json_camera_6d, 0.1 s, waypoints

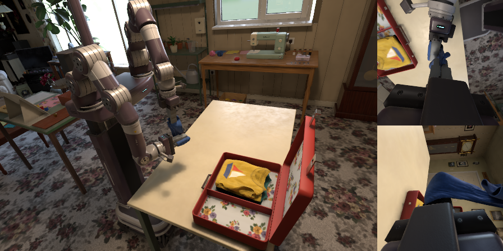R -22 58 1006, 81 -34 47, -13 -89 -43, 8. L -72 -27 944, 11 83 54, -58 -39 71, 6. Base. Camera 770, -11 -83 -54
{"right": {"position": [-0.022, 0.058, 1.006], "rotation": [-0.566, -0.287, 0.773, -0.132, -0.894, -0.429], "gripper": 0.008}, "left": {"position": [-0.072, -0.027, 0.944], "rotation": [-0.806, 0.391, -0.445, -0.582, -0.389, 0.714], "gripper": 0.006}, "base": [0.000, 0.000, 0.000]}

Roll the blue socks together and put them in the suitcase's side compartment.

{"right": {"position": [-0.021, 0.058, 1.006], "rotation": [-0.496, 0.005, 0.868, -0.305, -0.938, -0.168], "gripper": 0.000}, "left": {"position": [-0.071, -0.021, 0.948], "rotation": [-0.805, 0.394, -0.443, -0.583, -0.387, 0.714], "gripper": 0.004}, "base": [0.000, 0.000, 0.000]}
